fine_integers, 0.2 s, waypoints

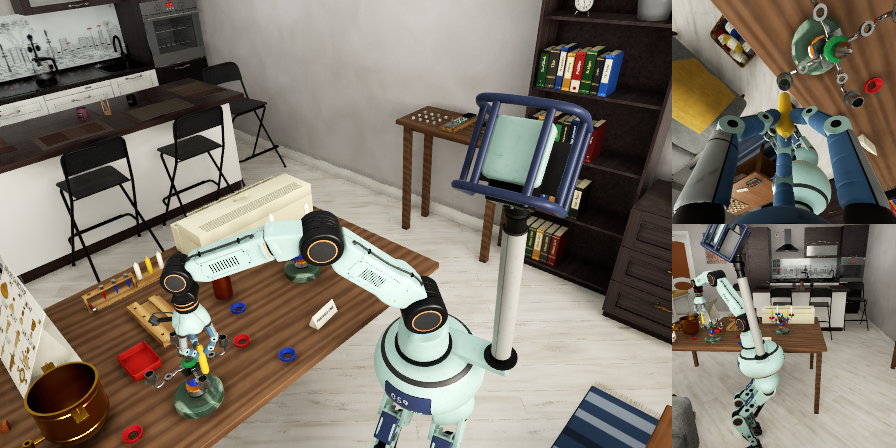R 361 -454 297, 0 -1 -100, -99 -13 0, 14, tips 0 -13 146, 13 8 146, -14 8 146. Base. Camera 932 390 1230, -71 -48 -52, -53 85 -6
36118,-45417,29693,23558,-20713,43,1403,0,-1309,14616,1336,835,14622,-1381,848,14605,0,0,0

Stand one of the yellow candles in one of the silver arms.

36894,-45767,28694,23559,-20710,40,3,0,491,13516,-1264,-565,12822,1219,-452,12805,43,-28,-1
